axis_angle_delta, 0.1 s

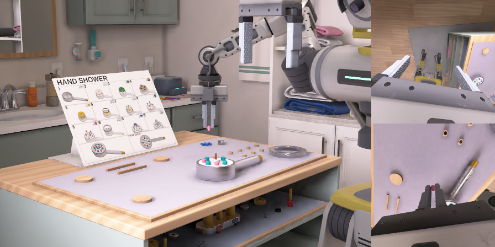R 66 -607 131, 0 0 -100, -78 62 0, 11. L 401 44 378, 0 0 -100, 0 -100 0, 110. Base. Camera 1066 803 442, -54 -83 -18, -84 54 0

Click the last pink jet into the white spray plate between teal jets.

right position: 2.1 4.9 0.1; rotation: 0.00 0.00 1.00 4.0; gripper: 0.0
left position: 0.0 0.0 0.0
base: 0.0 0.0 0.0
